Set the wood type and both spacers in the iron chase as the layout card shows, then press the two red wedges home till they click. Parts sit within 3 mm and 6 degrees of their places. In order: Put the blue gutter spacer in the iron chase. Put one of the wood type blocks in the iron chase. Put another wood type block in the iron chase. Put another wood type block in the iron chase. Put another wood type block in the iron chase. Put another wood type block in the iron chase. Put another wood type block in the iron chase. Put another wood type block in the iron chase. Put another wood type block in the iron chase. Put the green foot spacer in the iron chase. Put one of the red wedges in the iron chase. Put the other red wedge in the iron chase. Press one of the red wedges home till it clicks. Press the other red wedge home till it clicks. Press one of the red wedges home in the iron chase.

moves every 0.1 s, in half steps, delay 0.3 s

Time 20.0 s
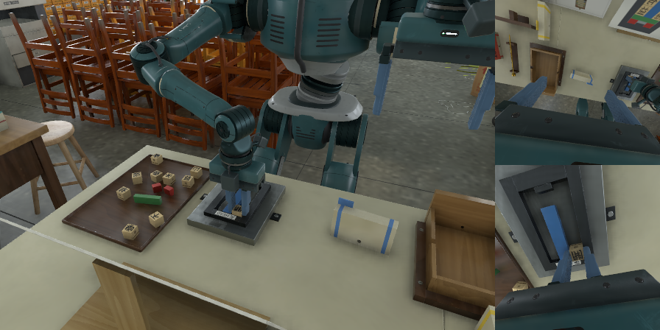C533 R492625397501600499591499458028e441555452 L559551356500600500409500542110e623507393

R500492500500502500500
R496476500
R479468497500510500500
R447474492500528500500
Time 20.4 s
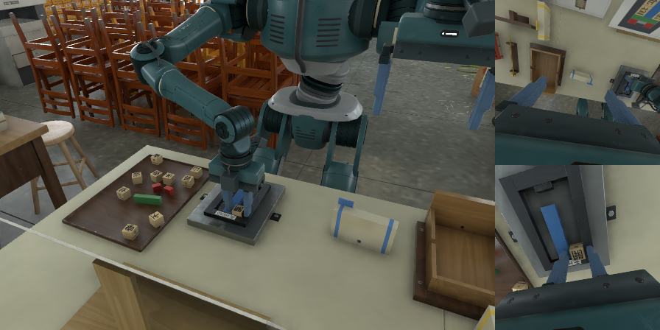C533 R492624397501600499591499458035e441555452 L559551356500600500409500542110e623507393

R417486488500546500500
R401494483500562500500
R396500483500572500500
R400502485500578500500
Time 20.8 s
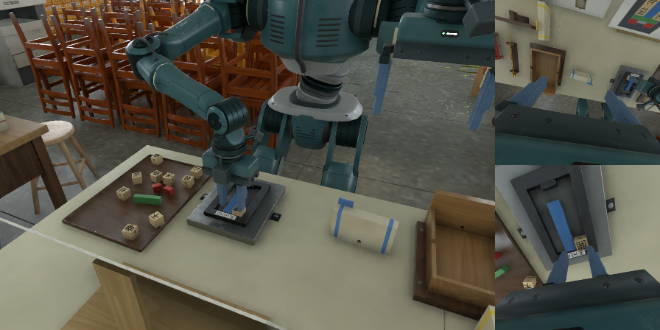C533 R484619396500600499584499445035e436552455 L559551356500600500409500542110e623507393

R404500485500578500500
R404500485502578501500
R403500484502576501500
R403502484500570500500
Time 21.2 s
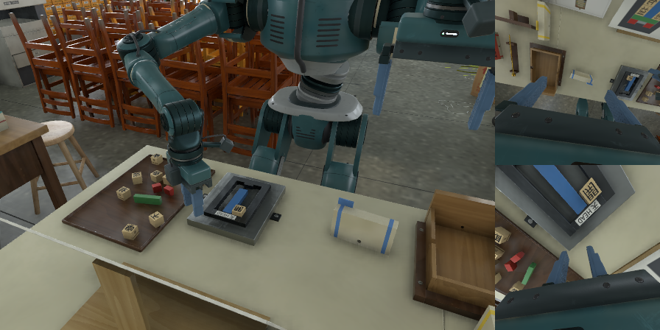C533 R460619391501600499537499407035e431552461 L559551356500600500409500542110e623507393

R410504486500560500500
R425510490499546502500
R447516492499530502500
R470520496500516500500
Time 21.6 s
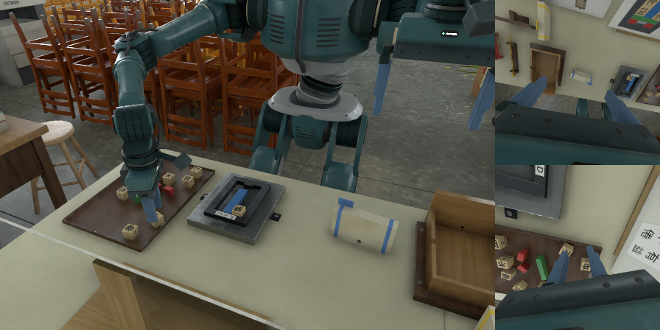C533 R441619389501600500490500400035e430552462 L559551356500600500409500542110e623507393

R488518497500508500500
R495510497
hold
R500500500
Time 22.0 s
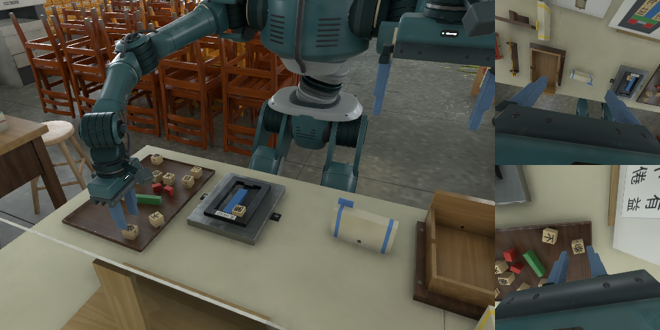C533 R432623387501600500470500404035e431553461 L559551356500600500409500542110e623507393

hold
hold
R502508501
R504516500
R503520499
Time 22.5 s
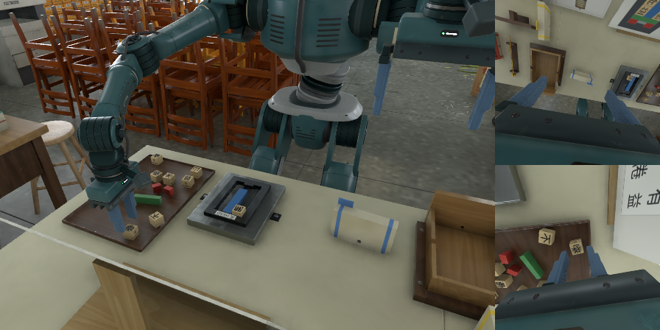C533 R431624387500600500470500405035e431554461 L559551356500600500409500542110e623507393

R500520500
R500516500
R502510501
R500504500
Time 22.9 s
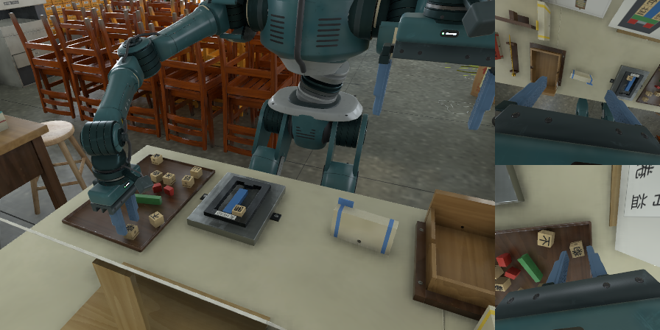C533 R432627387500600500470500405035e432555461 L559551356500600500409500542110e623507393

R500502500
hold
hold
R500500500502500501478
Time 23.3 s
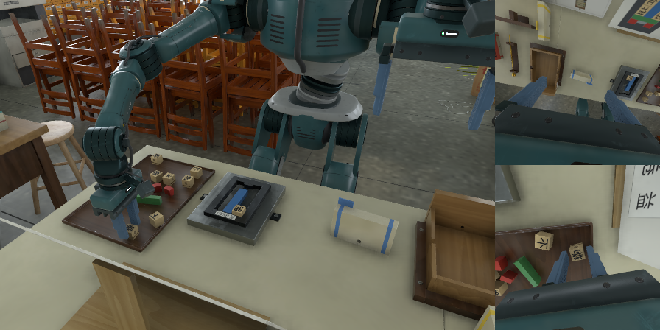C533 R432629387500600500470500405035e433556461 L559551356500600500409500542110e623507393

hold
hold
hold
hold
hold
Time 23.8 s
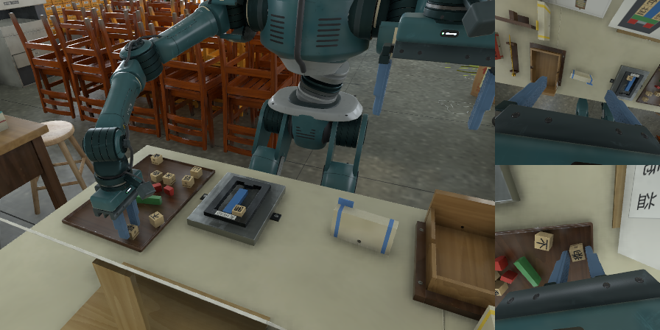C533 R432629387500600501470501405024e433556460 L559551356500600500409500542110e623507393

R500496500
R500482500
R502466501498498499500
R517450503498488499500
R536444510500476500500
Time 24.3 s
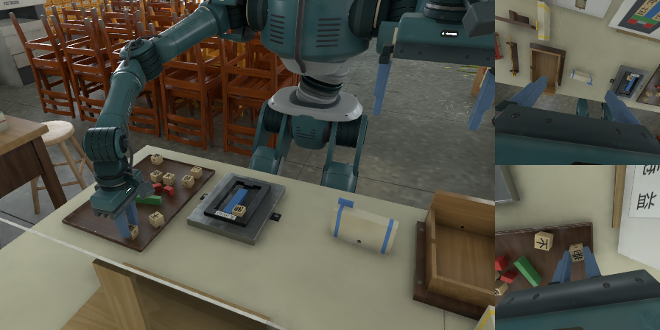C533 R432628387500600501470501405023e433555460 L559551356500600500409500542110e623507393

R565454516502460501500
R591476524502446501500
R602490528501436498500e495494504
R602498528501430498500e502496497
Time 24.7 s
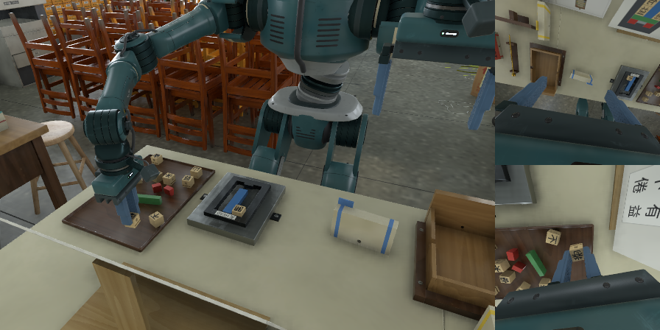C533 R437618388500600500482500402023e429551463 L559551356500600500409500542110e623507393

R601500525501426498500e509500489
R601502525501426498500e513498482
R599502526501428498500e518500478
R601500525500428500500
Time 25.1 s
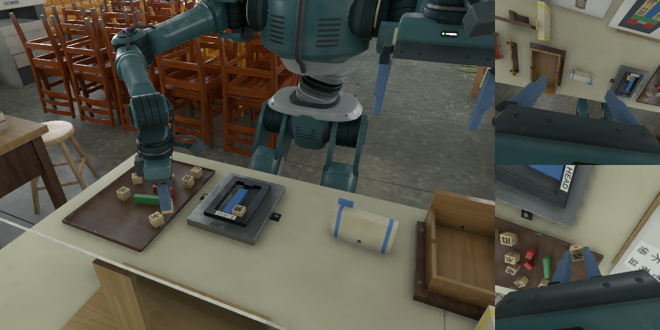C533 R459615394500600500531500405023e429550462 L559551356500600500409500542110e623507393

R597500525500436500500
R589504523500448500500
R573510518501462498500
R556516515501474498500
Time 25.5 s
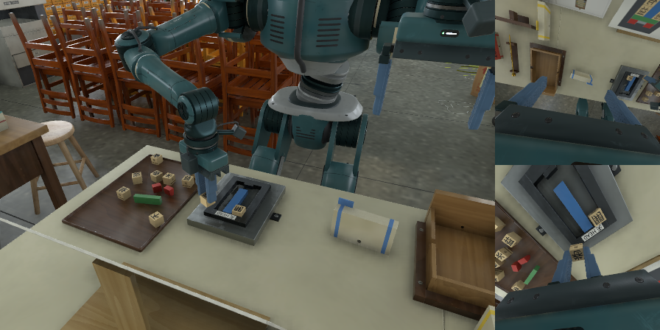C533 R480616400500600500575500434023e434550457 L559551356500600500409500542110e623507393

R530520508500486500500
R510522503500494500500
R500516500
hold
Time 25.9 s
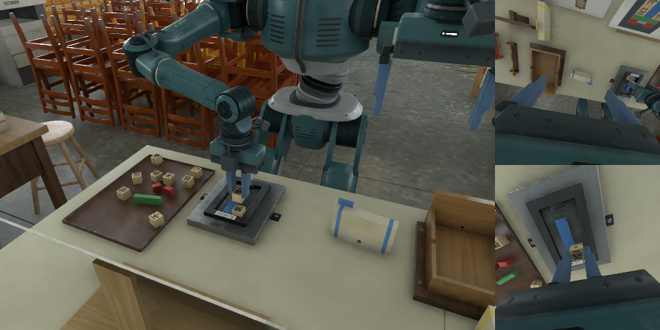C533 R495618403500600500590500456023e439552453 L559551356500600500409500542110e623507393

hold
hold
hold
R499502497
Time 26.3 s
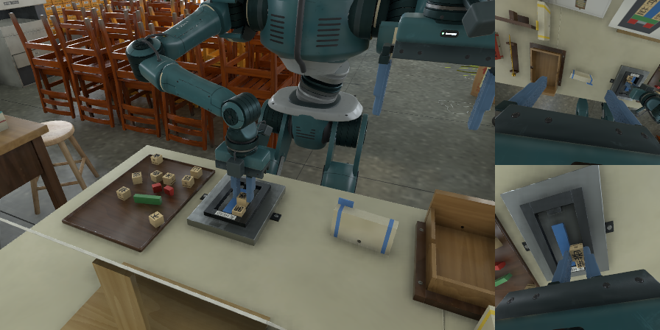C533 R495621404500600500590500457023e439554453 L559551356500600500409500542110e623507393

R499506497499498502500
R499510497
R499510495
R499510495
R499512497
R498510499
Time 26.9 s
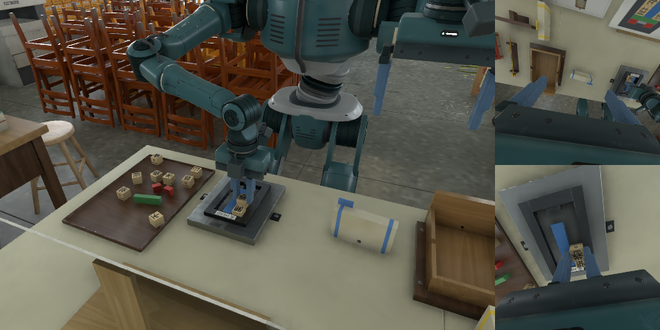C533 R495622403499600500591501458023e440554453 L559551356500600500409500542110e623507393

R498508499
R499506497
hold
hold
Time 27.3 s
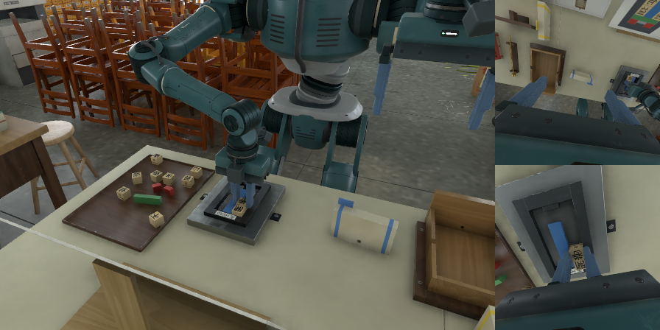C533 R495624402499600500591500458023e440555453 L559551356500600500409500542110e623507393

hold
R498500499500500500512
hold
hold
hold
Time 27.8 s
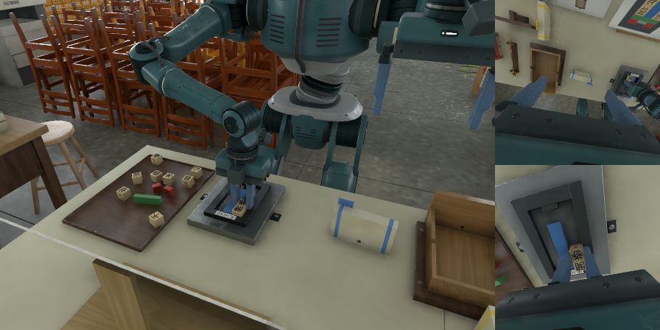C533 R495625402499600500591501458023e440555453 L559551356500600500409500542110e623507393

R498490499
R496474500
R475468506500502500500
R441476516
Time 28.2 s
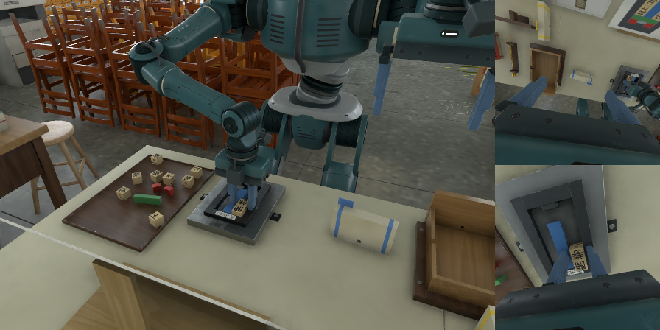C533 R494625402499600500591501458035e440555453 L559551356500600500409500542110e623507393

R414486523498504499500
R398494527
R392500529500504500500
R389500530502506501500
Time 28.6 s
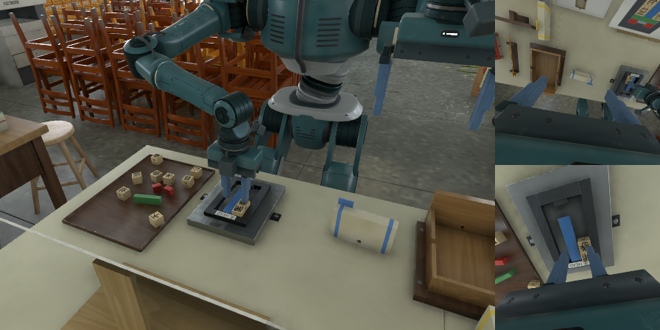C533 R486619404499600500590501457035e432551459 L559551356500600500409500542110e623507393

R391500531502506501500
R389500530500506500500
R389500530501506498500
R389500530501506498500e474482559
